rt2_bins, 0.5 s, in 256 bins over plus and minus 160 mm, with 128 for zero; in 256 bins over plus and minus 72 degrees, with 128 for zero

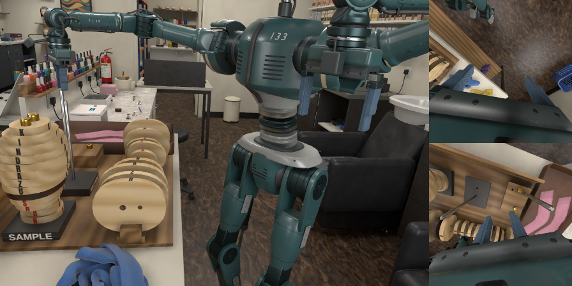R 510 -507 1123, 2 -1 -100, -8 -100 1, 38. L 292 336 1191, 0 0 -100, 0 100 0, 110. Base. Camera 825 606 1324, -64 -69 -34, -75 66 6

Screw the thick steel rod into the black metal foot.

0 117 85 127 127 129 232 168 128 128 128 128 128 128 0 128 128 128
